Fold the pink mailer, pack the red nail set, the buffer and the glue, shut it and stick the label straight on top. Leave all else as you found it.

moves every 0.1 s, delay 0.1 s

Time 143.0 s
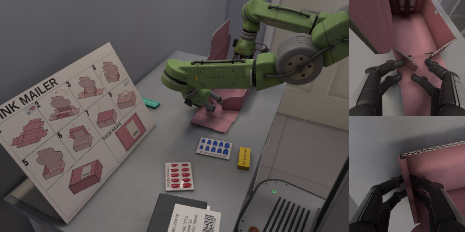C537 R568643514490599494441489420003t518491647i518510646m482515646r482496645e643579482 L529642461541573554579500439024t518539649i518499636m482490639r482509639e574573405

R500500499 Lt500512500i500487507m500484506r500516506
Lt500505500i500481509m500493504r500507504
Lt500484495i500504503m500514497r500486497
Ri499471483m499468483r499525485 Lt500479495i500522496m500520495r500480495
Lt500487497i500522496m500512498r500487498
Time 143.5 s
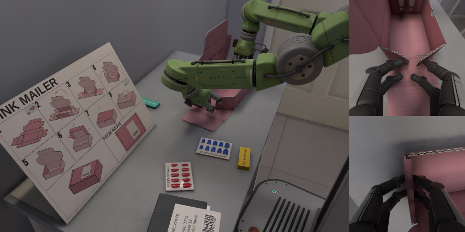C537 R567643513490599494440489420003t519492646i518511646m482514646r482495645e643579482 L529642461541573554579500439022t518533646i518495643m482492642r482508642e574573405

Li500506501m500494503r500506503
Li500471505m500482504r500519504
Lt500502500i500465505m500480503r500521503
Ri499469482m499470483r499526484 Lt500502501m500484502r500516502
Li500510502m500512500r500487500
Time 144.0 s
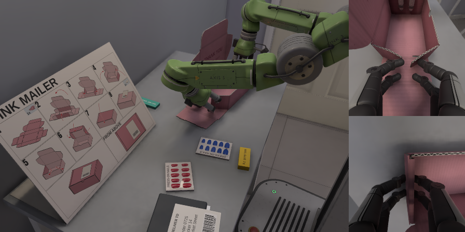C537 R567643513490599494440489421003t519493646i518512646m482513646r482494645e643579482 L529642461541573554579500439038t518531646i518477645m482475646r482525646e574573405

Li500528499m500517499r500482499
Lt500501500i500527499m500515499r500485499
Li500515498m500505500
hold
Li500500501r500500501
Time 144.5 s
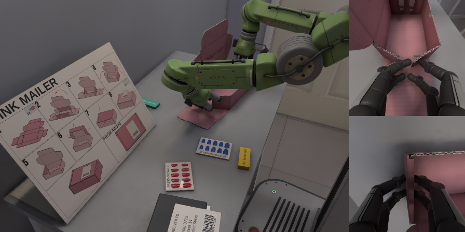C537 R567643513490599494440489421003t519493646i518512646m482513646r482494645e643579482 L529642461541573554579500439014t518533646i518503645m482490646r482509645e574573405

Lr500501501
hold
Li500495501m500498501r500503501
L501500501t500502500i500481502m500488501r500512501
L501500501501499499500t500503501i500469502m500478501r500522501
Ri499468482m499471484r499526485 L502501501t500503501i500467501m500477500r500523500
L502501502t500502500i500467499
